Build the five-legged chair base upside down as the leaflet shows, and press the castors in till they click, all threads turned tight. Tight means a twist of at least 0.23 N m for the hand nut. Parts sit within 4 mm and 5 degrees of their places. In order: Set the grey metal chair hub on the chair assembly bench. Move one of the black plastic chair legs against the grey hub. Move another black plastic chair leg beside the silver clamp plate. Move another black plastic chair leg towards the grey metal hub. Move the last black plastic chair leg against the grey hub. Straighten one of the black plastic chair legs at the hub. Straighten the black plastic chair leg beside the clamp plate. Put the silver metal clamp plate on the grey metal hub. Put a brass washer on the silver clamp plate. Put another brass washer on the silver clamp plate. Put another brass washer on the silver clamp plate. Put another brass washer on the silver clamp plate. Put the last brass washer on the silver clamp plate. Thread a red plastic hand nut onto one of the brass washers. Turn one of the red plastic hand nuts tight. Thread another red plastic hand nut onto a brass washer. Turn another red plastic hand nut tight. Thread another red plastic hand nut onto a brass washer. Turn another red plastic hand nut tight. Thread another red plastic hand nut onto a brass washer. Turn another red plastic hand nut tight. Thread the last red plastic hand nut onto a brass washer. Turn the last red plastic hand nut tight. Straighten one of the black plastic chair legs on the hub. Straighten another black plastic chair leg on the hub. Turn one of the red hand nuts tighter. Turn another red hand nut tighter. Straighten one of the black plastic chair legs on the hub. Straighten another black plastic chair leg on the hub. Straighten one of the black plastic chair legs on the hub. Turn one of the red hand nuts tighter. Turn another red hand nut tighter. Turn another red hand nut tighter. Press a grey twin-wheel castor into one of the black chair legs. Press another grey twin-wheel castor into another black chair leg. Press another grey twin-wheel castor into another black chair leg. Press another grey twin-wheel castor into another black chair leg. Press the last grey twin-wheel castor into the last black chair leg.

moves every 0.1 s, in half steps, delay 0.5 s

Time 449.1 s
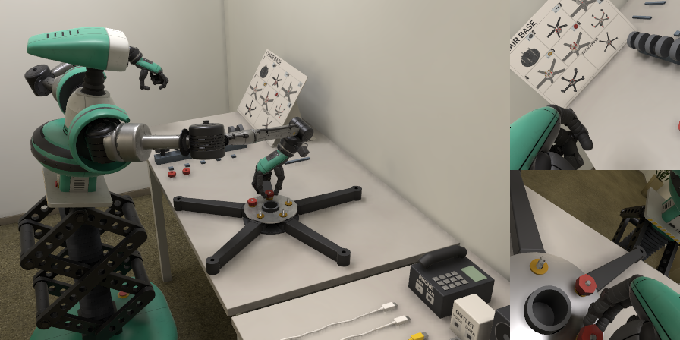C528 R507726637501600499402500482022t515528624i524564625m506566625r490540565l479540558e464664600 L395697795500600500401501489021t517478607i517428608m507456575r491460566l478461560e297672764

R501494502504616499500r500501497l500501498
R503494503503612497500t501521493l500501498
R503492501503608497500e442494434
R503492501503600497500i498489496r499501498l500501499
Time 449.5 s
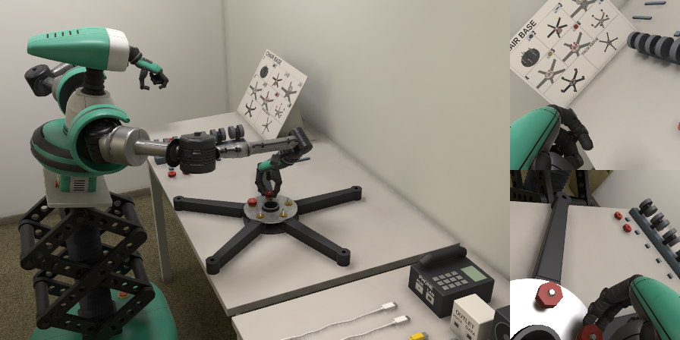C528 R506727637500600499428501570021t515529624i524564625m507566625r490540561l479540555e459665583 L395697795501600500401501489021t517478607i517428608m507456575r491460566l478461560e297672764

R503492501504590499500
R503492501502584499500
R503492501502582499500
R503492501501582497500
